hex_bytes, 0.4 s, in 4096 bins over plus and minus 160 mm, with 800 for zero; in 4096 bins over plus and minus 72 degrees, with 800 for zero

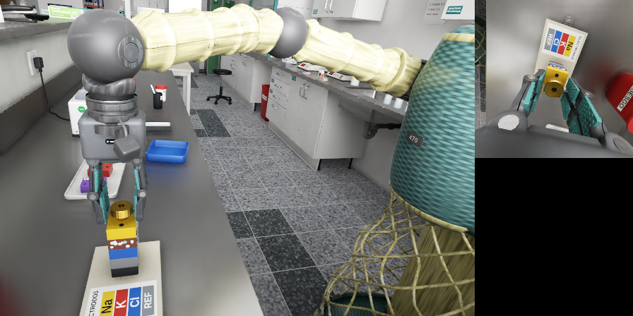R -157 274 384, 0 100 0, -97 0 -26, 41. Camera 413, 4 42 91, 100 -10 0

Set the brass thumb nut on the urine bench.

80C8048037FF80BD00A35
